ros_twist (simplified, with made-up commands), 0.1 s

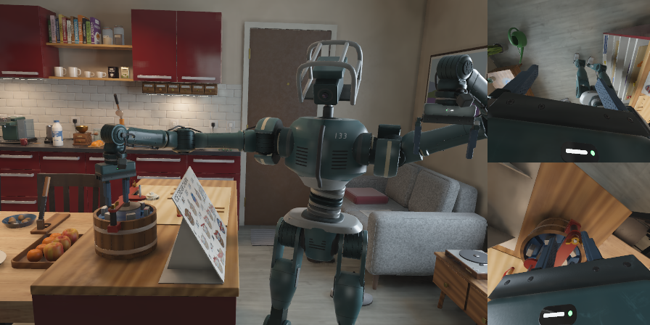R 500 -559 216, 0 0 -100, 92 -39 0, 46. L 323 340 424, 0 0 -100, 0 -100 0, 110. Base. Camera 1352 194 564, -91 -36 -20, -37 93 3

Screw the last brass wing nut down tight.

right_twist: {linear: {x: -0.062, y: -0.052, z: 0.004}, angular: {x: 0.03, y: 0.07, z: 0.17}}
right_gripper: {position: 0.046}
left_twist: {linear: {x: 0.000, y: 0.000, z: 0.000}, angular: {x: 0.00, y: 0.00, z: 0.00}}
left_gripper: {position: 0.110}
cmd_vel: {linear: {x: 0.000, y: 0.000}, angular: {z: 0.00}}
